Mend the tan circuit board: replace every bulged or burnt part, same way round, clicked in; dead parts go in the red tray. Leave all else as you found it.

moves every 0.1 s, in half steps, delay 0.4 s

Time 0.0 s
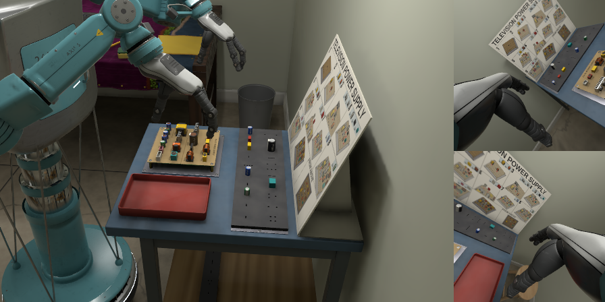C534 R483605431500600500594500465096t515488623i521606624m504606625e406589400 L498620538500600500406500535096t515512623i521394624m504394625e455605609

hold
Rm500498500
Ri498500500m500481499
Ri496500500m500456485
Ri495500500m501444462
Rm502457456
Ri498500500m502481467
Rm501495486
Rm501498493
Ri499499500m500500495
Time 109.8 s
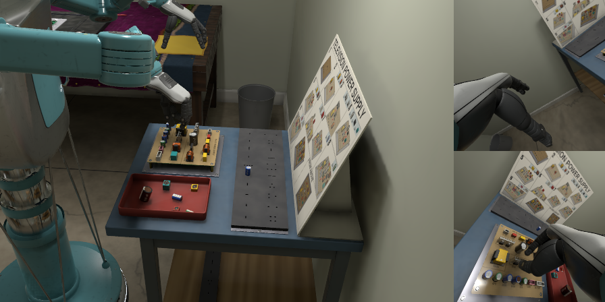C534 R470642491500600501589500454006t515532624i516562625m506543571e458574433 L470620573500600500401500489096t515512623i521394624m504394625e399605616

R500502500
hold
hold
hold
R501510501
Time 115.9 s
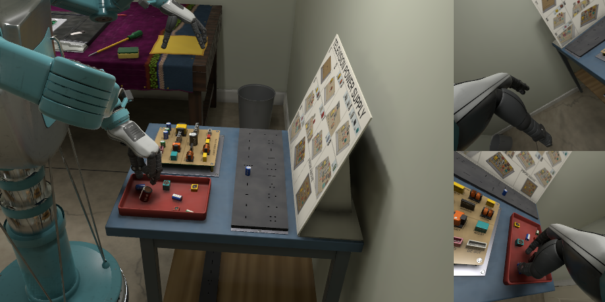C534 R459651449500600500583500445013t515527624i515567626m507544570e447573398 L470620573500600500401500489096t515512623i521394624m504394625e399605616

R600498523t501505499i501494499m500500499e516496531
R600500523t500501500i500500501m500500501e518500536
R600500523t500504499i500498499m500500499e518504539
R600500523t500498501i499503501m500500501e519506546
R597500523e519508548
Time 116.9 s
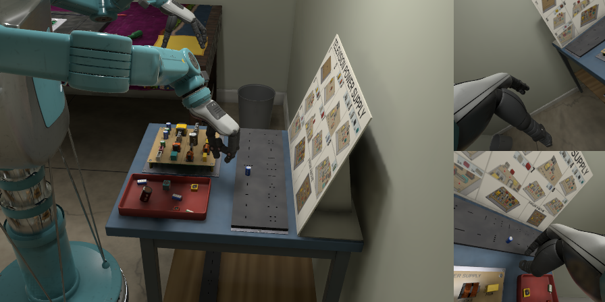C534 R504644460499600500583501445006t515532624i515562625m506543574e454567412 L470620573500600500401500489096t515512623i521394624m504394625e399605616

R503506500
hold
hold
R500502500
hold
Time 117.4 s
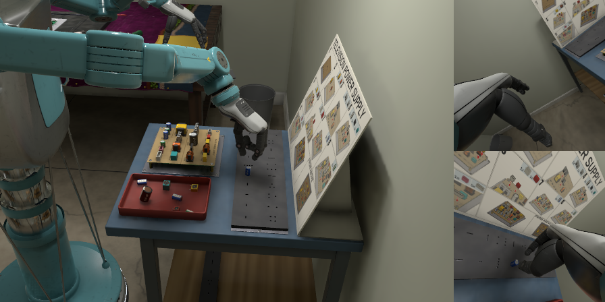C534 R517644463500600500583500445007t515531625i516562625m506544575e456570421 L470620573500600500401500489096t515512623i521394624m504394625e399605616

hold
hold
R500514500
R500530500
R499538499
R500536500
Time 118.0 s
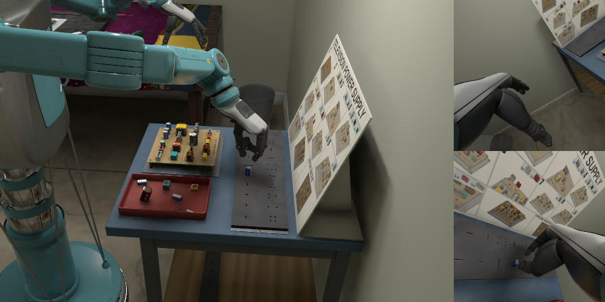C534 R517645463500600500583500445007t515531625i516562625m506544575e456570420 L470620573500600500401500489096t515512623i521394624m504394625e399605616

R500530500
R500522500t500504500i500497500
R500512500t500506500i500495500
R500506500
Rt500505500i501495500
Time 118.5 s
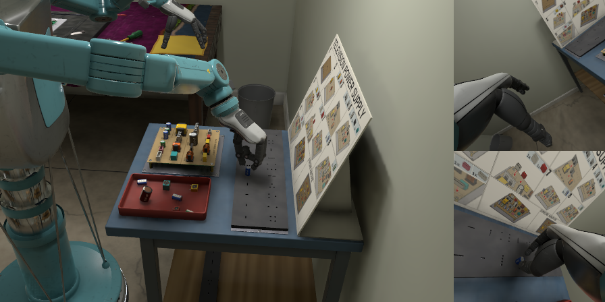C534 R517652463500600500583500445007t515531625i516562625m506544575e457575422 L470620573500600500401500489096t515512623i521394624m504394625e399605616

R500502500t500503499i500497499m500500499
Rt500507497i501493497m500500497
Rt501511496i502489496
Ri502490496m500500497
R500490500m500500497
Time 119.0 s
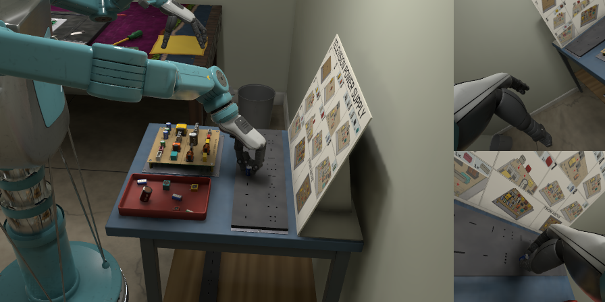C534 R517655463500600500583500445002t515535625i516559626m506543574e456577422 L469620573500600500401500489096t515512623i521394624m504394625e399605616

R500472500m500500497e500478494
R500454500i501491497m500500497e500468492
R499444501500498500500e499464490
R490444507499482501500m500500497
R476452512499458501500
R464470518500440500500
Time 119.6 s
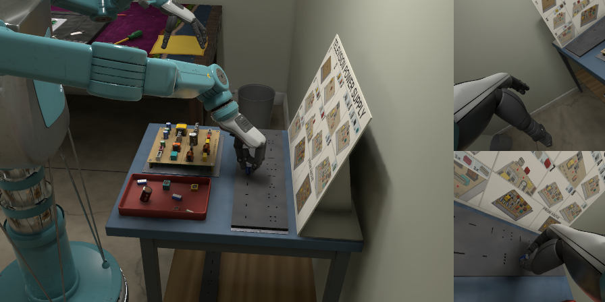C534 R517652463500600500583500445001t515535624i516558625m506544570e457575422 L470620573500600500401500489096t515512623i521394624m504394625e399605616

R459486520500432500500m500500497
R457496522501430501500e480486447
R457500522501428501500e480488453
R459500520501428501500m500501498e481492460
R459500520501428501500e480492461
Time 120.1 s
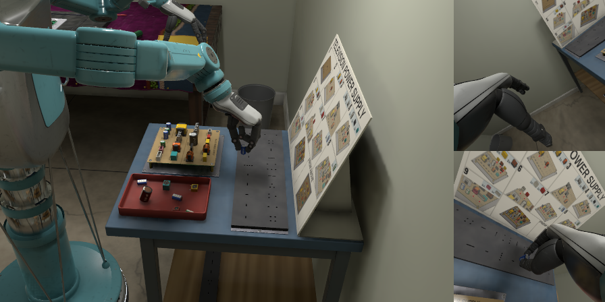C534 R513640465500600500595500469001t515535624i516558625m506544566e454566413 L470620573500600500401500489096t515512623i521394624m504394625e399605616

R457500522500428500500e484490471
R457500522500428500500e488484481
R457502522500428503500
R459500520500428503500e496488496
R460500522501428501500e499510496
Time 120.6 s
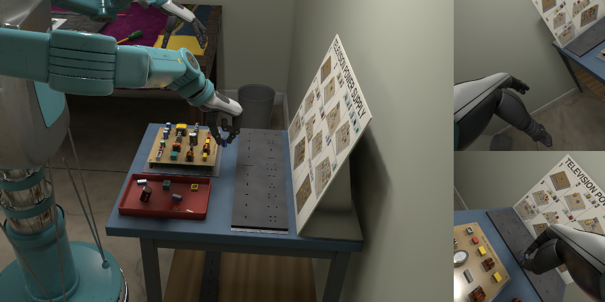C534 R501639471500600500594500533001t515535624i516558625m506545563e449564401 L470620573500600500401500489096t515512623i521394624m504394625e399605616

R460500522503428500500
R458500523501428501500
R457500522500428500500
R456502523500426500500
R457502522500426500500
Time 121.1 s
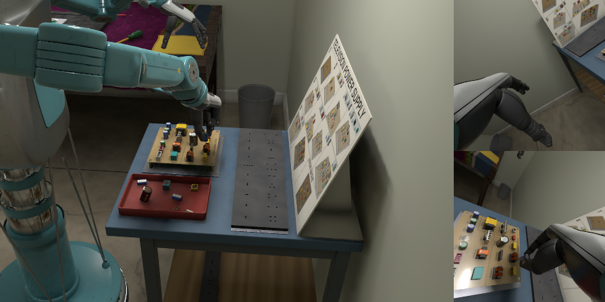C534 R490640477500600499554501584001t515536624i516558625m506545563e447561398 L470620573500600500401500489096t515512623i521394624m504394625e399605616

R457500522500428500500e518526533
R458500523500428500500e520518541
R458500523500428500500e522516549
R457500522500428500500e520514550
R459506520500430500500e521514557
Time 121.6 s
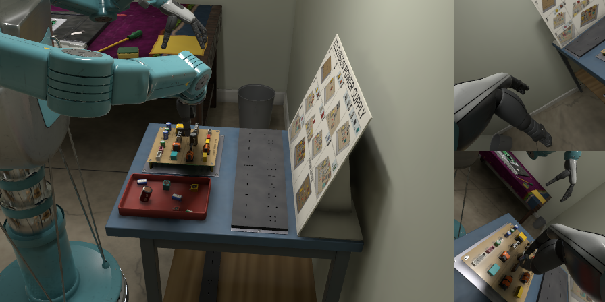C534 R479640483500600500491500600001t515536624i516558625m506545563e449571400 L470620573500600500401500489096t515512623i521394624m504394625e399605616

R461518520499432501500e520516564
R469530516499448501500
R484538510500474500500
R496534501
R501522499
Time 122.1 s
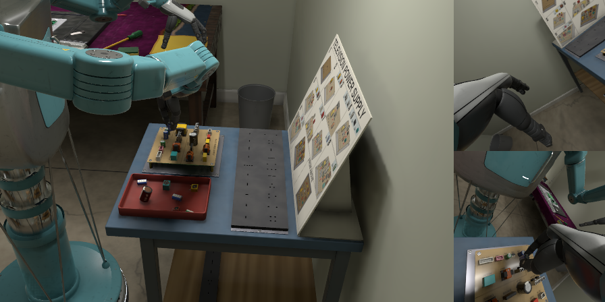C534 R467640488500600500432500573001t515536624i516558625m506545563e454575412 L469620573500600500401500489096t515512623i521394624m504394625e399605616

hold
R500502500
hold
hold
hold
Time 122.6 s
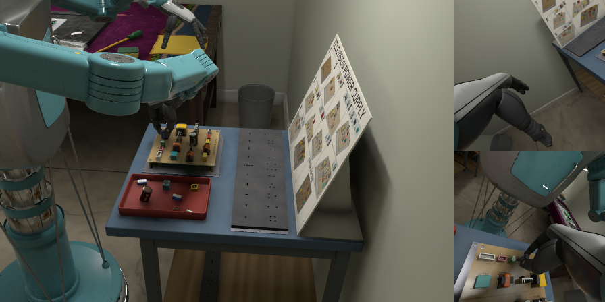C534 R463648490500600500417500555001t515536624i516558625m506545563e456580420 L470620572500600500401500489096t515512623i521394624m504394625e399605616

R500500500
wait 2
R500506500500498500500
R500512503
R500512503500498500500
R500508500t502510497
hold
R500504500
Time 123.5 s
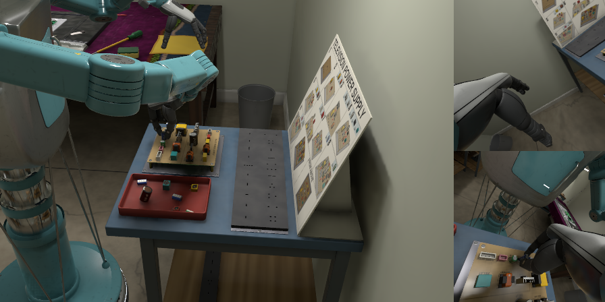C534 R463649490500600500416500555001t515536624i516558625m506545563e456581420 L470620573500600500401500489096t515512623i521394624m504394625e399605616

R501504499
hold
R503504497
hold
hold
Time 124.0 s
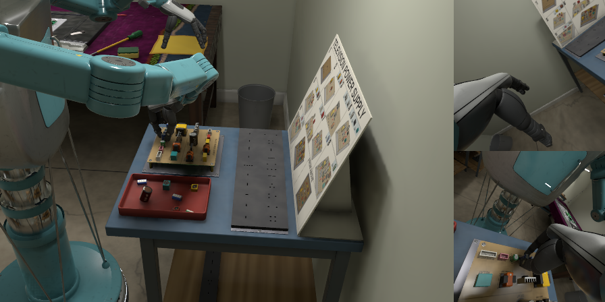C534 R463650491500600500416500554001t516536624i516558625m506545563e456582421 L469620573500600500401500489096t515512623i521394624m504394625e399605616

R500504500
hold
hold
R499502499
R499498499500498500500
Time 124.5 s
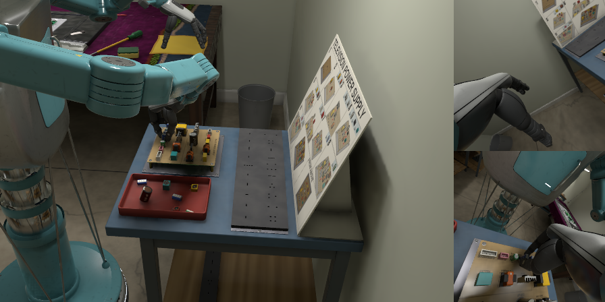C534 R464650491500600500416500554001t516536624i516558625m506545563e455582421 L469620573500600500401500489096t515512623i521394624m504394625e399605616

R499498501
R499498501
R499500501
R499502501
R500504500
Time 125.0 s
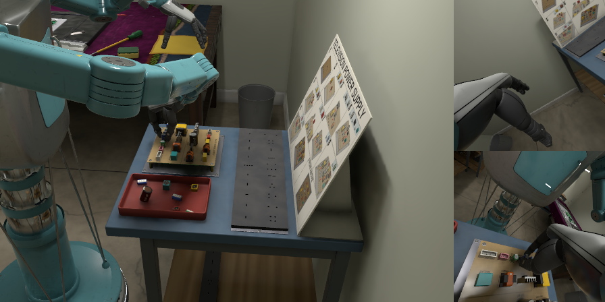C534 R463650491500600500416500554001t516536624i516558625m506545563e456582421 L470620573500600500401500489096t515512623i521394624m504394625e399605616

hold
R501504499
R503504497
R504502496
R504504496
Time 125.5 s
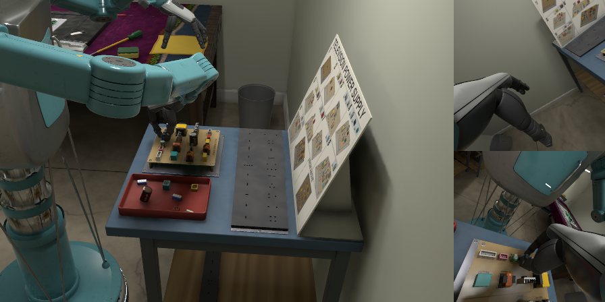C534 R463650491500600500416500554001t516536624i516558625m506545563e456582421 L470620573500600500401500489096t515512623i521394624m504394625e399605616

R501504499
R497502503
hold
hold
hold
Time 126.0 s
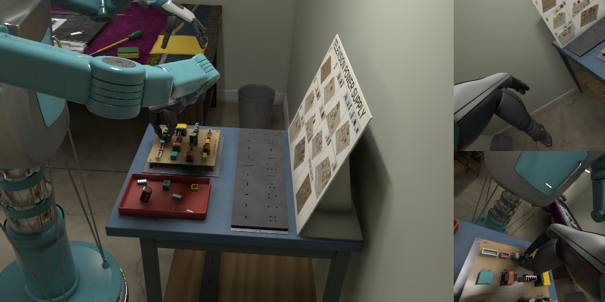C534 R464651490500600500416500554001t516536624i516559625m506545563e455582421 L470620573500600500401500489096t515512623i521394624m504394625e399605616

R500504500t502517494i503484494m500500501
R500506500t503525489i505476489
R500510500t503526489i505475489
R500514500e501500504
R499516499m500500499
R499516499
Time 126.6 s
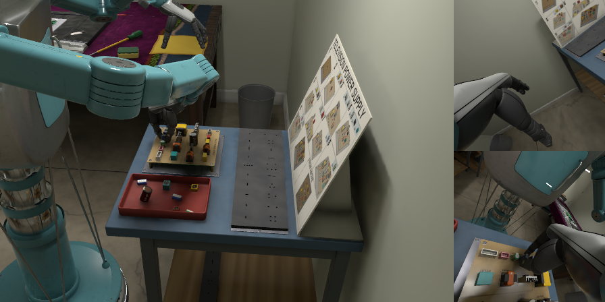C534 R464651491500600500416500554001t516536624i516558625m506545563e455583421 L470620573500600500401500489096t515512623i521394624m504394625e399605616

R499516499
hold
hold
R499510499
R499504499t501520492i503481492
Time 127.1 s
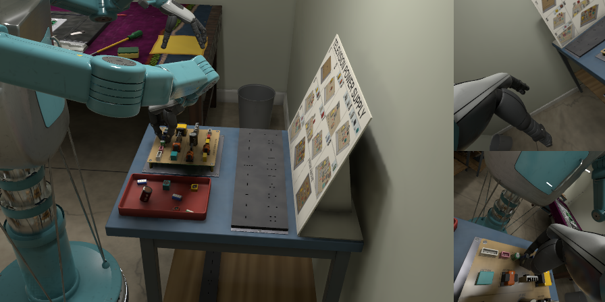C534 R464651491500600500416500554000t516536624i516557625m506545563e456582421 L469620572500600500401500489096t515512623i521394624m504394625e399605616

R500502500t500507498i501493498
R499500501t500499500i500501500
R499498501t500499500i500501500
R500496500t500499500i500502500
Rt500499500i500502500
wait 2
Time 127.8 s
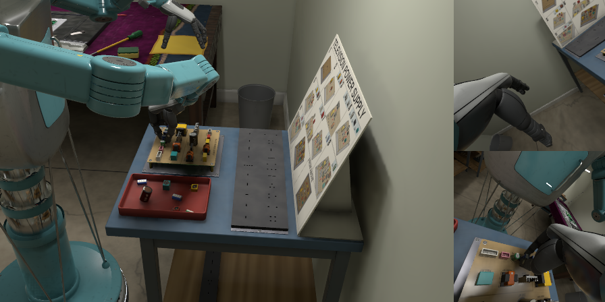C534 R464651491500600500416500554002t516535624i516558625m506545563e456582421 L470620573500600500401500489096t515512623i521394624m504394625e399605616

hold
R500480500
R500460500500502500500
R499444496500508500500
R497436491500518500500t500497500i500502500m500500502e496460470
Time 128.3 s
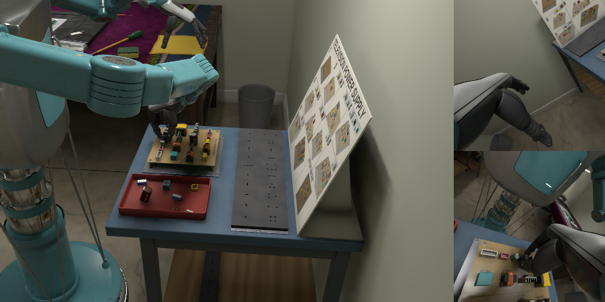C534 R464651491500600500416500554005t516533624i516561625m506545563e456582421 L470620573500600500401500489096t515512623i521394624m504394625e399605616

R495430483500536500500t500492500i500508500m500499507
R491432473500554500500t499486500i499514500m500499505
R489434466500566500500m500499507
R489436466501566501500m500500505e459454420
R491448473501556501500t500497500m500500505e462458437
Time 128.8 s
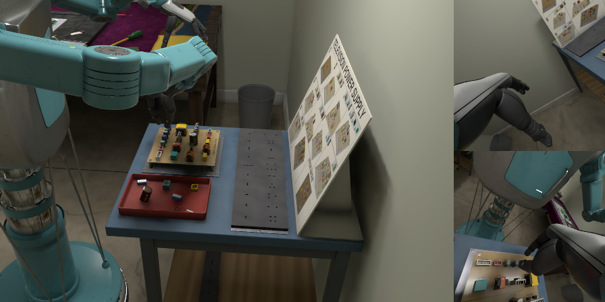C534 R463638489500600500421500561007t516531624i516562625m506545563e455576417 L470620573500600500401500489096t515512623i521394624m504394625e399605616

R493462481500542503500m500500503e468470453
R497480489500524503500e482484476
R499494496
R500500500500500500500
hold
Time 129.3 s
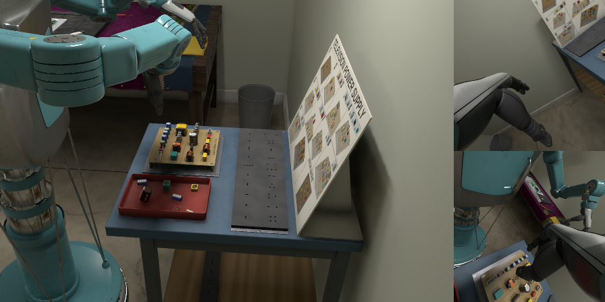C534 R461622482501600500464500593026t515519624i515575625m506544573e446564396 L469620573500600500401500489096t515512623i521394624m504394625e399605616

hold
hold
hold
hold
hold
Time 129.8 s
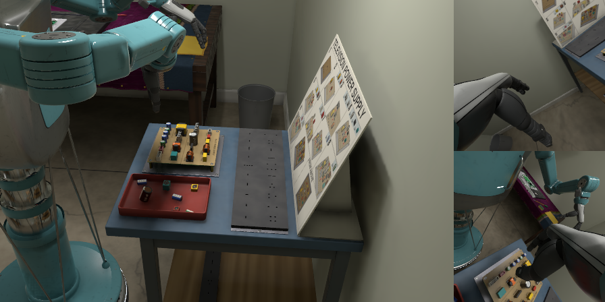C534 R460620481500600500470500595026t515518625i515575625m506544574e444562393 L470620573500600500401500489096t515512623i521394624m504394625e399605616

hold
hold
hold
hold
hold
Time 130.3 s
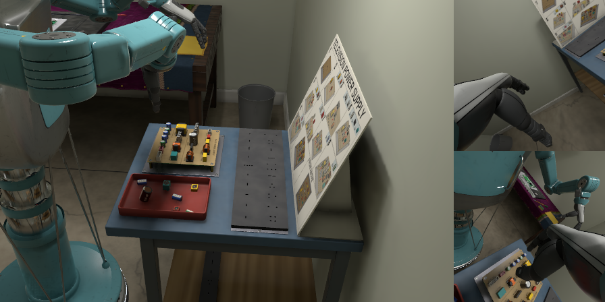C534 R460620481500600500470500595026t515518625i515575625m506544574e444562394 L470620573500600500401500489096t515512623i521394624m504394625e399605616

done
